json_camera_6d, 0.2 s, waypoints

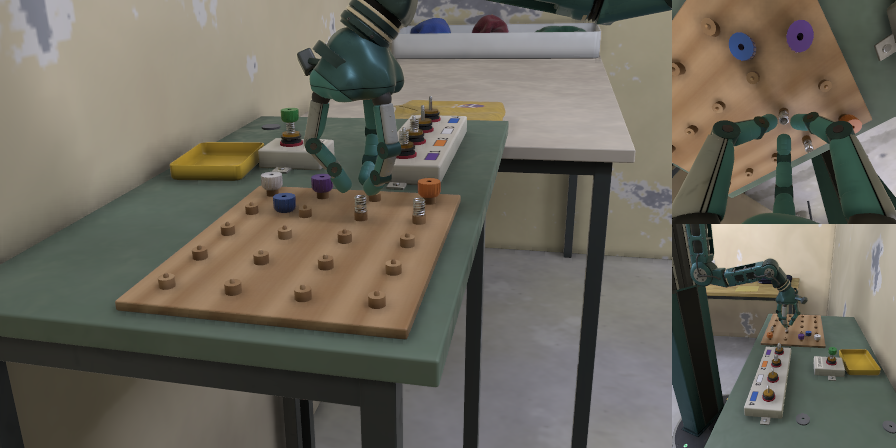R 27 -51 820, 4 94 34, 99 -8 10, 19, tips 0 -18 153, 16 9 152, -16 9 153. Base. Camera 292, -4 -94 -34
{"arm": {"position": [0.027, -0.051, 0.820], "rotation": [-0.124, -0.336, 0.934, 0.991, -0.081, 0.103], "gripper": 0.019, "thumb": [0.000, -0.018, 0.153], "index": [0.016, 0.009, 0.152], "middle": [-0.016, 0.009, 0.153]}, "base": [0.000, 0.000, 0.000]}

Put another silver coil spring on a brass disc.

{"arm": {"position": [0.028, -0.038, 0.825], "rotation": [-0.124, -0.336, 0.934, 0.991, -0.080, 0.103], "gripper": 0.020, "thumb": [0.000, -0.018, 0.153], "index": [0.016, 0.009, 0.152], "middle": [-0.016, 0.010, 0.153]}, "base": [0.000, 0.000, 0.000]}
